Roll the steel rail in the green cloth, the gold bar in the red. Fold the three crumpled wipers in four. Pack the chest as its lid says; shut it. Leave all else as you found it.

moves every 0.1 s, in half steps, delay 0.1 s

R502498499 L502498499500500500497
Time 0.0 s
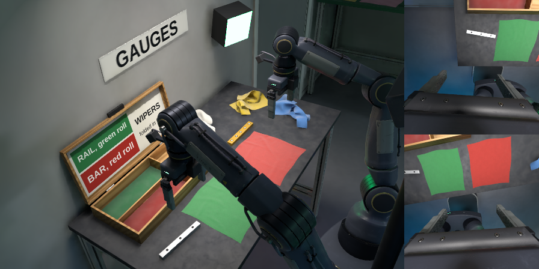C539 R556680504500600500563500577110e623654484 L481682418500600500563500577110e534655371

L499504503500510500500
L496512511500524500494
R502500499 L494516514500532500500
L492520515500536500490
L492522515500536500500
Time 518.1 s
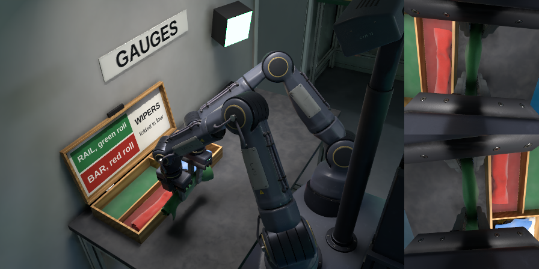C539 R481742489492599491418499557021e550644508 L468742470506599511582501442020e519636438

R442494500502500504500 L440494501
R446496500 L445494501
R449496501501500502500 L449494501
R458496501 L458496501502500504500e473522509
R476496501 L476496501e484516508
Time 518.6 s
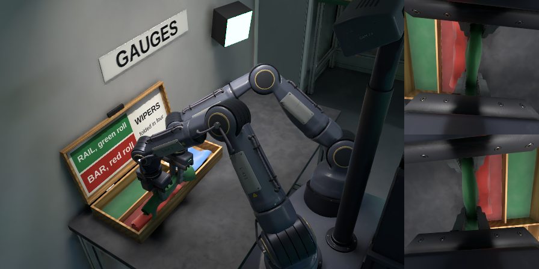C539 R463741489491599492419497558021e540652505 L450741471505599511582503442020e509641439

Le493508504
L502496499
R504498498
hold
hold
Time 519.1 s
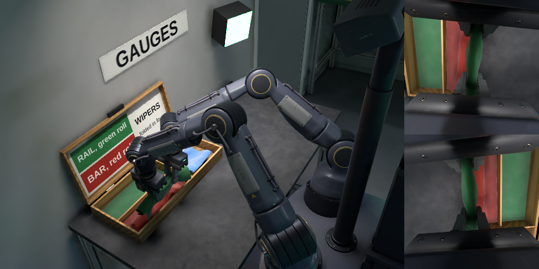C539 R460741489490599492419497558021e538655504 L446741471504599512581504442020e508643440

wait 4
B501500500
B503500500
B505500500
B506500500
B507500500
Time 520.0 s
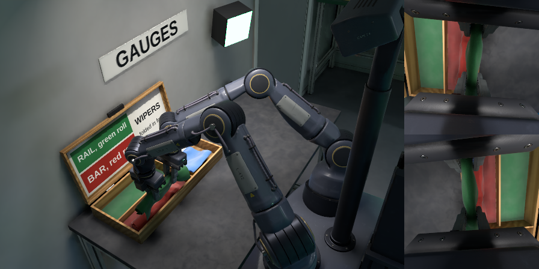C539 R459741490490599492419496558021e537655505 L445741471504599512581504442020e507643440

B508500500
B510500500
B510500500
B510500500
B510500500
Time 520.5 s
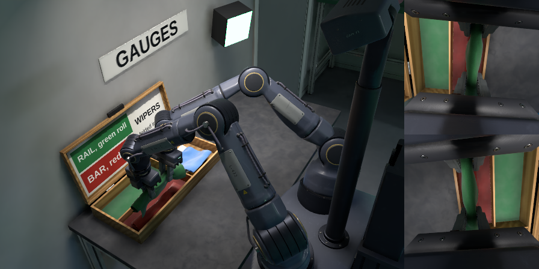C539 R454741493490599492419497558021e534655507 L441741474504599512581504442020e503643443

B510500500
B510500500
B510500500
B509500500
B507500500
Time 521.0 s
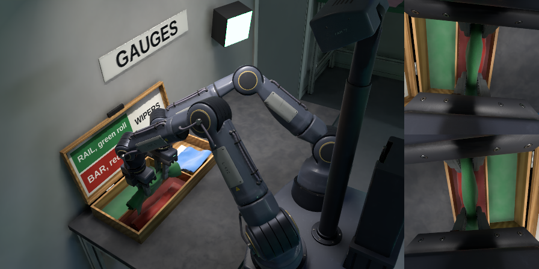C539 R450741496490599492419497558021e529655511 L437741477504599512581504442020e499643446

B506500500
B505500500
hold
hold
B501500500
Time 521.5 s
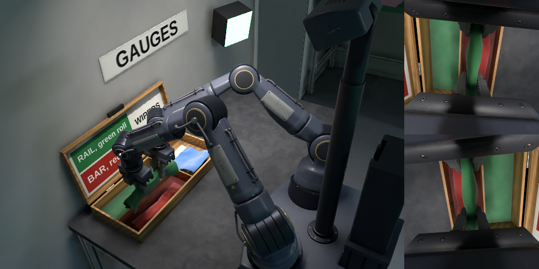C539 R448741498490599492419497558021e527655512 L435741479504599512581504442020e496643448

B503500500
R503498501 B505500500
B507500500
B509500500
B509500500
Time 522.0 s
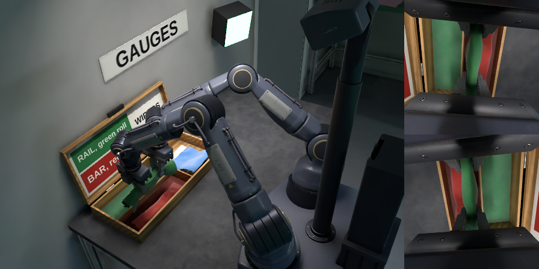C539 R447741499490599492419497558021e525655513 L433741480504599512581504442020e495643449

B509500500
B508500500
B507499500
B505499500
hold
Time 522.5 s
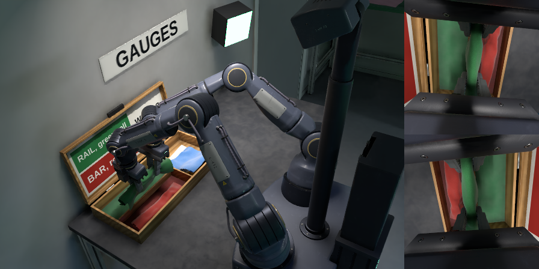C539 R443741501490599492419497558021e522655516 L430741483504599512581504442020e491643452

hold
hold
L502496499
hold
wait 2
R489498505 L489498505
